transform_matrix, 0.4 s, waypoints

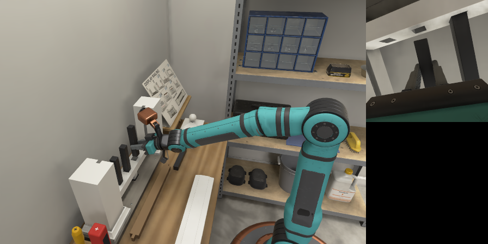R 653 442 931, 71 63 -32, -66 75 4, 26. Base. Camera -238 686 1637, 73 -41 -54, -50 -87 -1
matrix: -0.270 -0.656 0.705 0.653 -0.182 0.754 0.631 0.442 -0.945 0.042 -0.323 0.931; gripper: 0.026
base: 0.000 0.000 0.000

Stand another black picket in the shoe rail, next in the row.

matrix: -0.186 -0.708 0.681 0.656 -0.186 0.706 0.683 0.450 -0.965 0.000 -0.264 0.916; gripper: 0.000
